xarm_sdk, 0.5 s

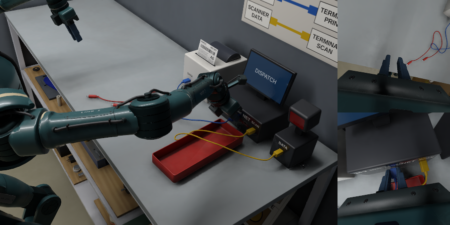R 700 -326 57, 59 -6 -81, -10 -99 0, 16. L 455 265 179, 30 -14 -94, 0 -99 15, 20. Base. Camera -53 -878 754, 52 60 -61, 77 -63 3
right.set_servo_cartesian([700.0, -325.9, 56.7, -180.0, -36.1, -5.8])
right.set_gripper_position(121)
left.set_servo_cartesian([455.4, 265.2, 179.5, 171.0, -17.1, 2.4])
left.set_gripper_position(157)
base.move(0.0, 0.0, 0.0)

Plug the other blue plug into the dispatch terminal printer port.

right.set_servo_cartesian([710.7, -327.1, 55.5, -179.9, -36.8, -5.8])
right.set_gripper_position(0)
left.set_servo_cartesian([456.8, 265.0, 178.7, 171.0, -17.0, 2.4])
base.move(0.1, 0.0, 0.0)
